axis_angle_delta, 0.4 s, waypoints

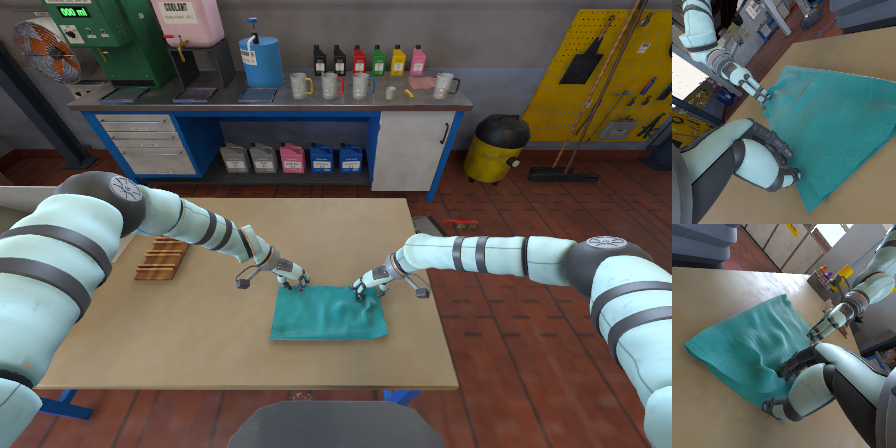R 427 -95 868, 0 0 -100, 1 100 0, 35, tips 13 17 105, 18 63 106, 4 67 105. L 451 117 863, 0 0 -100, 0 100 0, 14, tips 13 -26 104, 17 -53 105, 3 -53 105. Base. Head 0 45. Camera 87 0 1503, 69 0 -72, 0 -100 0

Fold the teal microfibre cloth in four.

right position: 0.0 0.0 0.0; gripper: 4.2; thumb: 0.0 -0.5 0.0; index: 0.0 0.3 0.0; middle: -0.1 0.2 0.0
left position: 0.0 0.0 0.0; gripper: 1.4; thumb: 0.0 0.0 0.0; index: 0.0 0.0 0.0; middle: 0.0 0.0 0.0
base: 0.0 0.0 0.0
